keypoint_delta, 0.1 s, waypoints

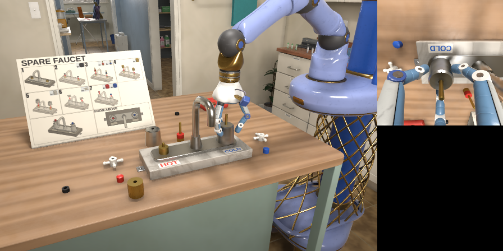R 113 367 793, -1 100 0, -99 -1 14, 50, tips 0 -33 147, 29 16 147, -29 17 147. Base. Camera 1290, 0 41 91, 100 1 0

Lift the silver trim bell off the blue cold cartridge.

R500500500482500502518500498t500504500i498499499m501499499 B500500500
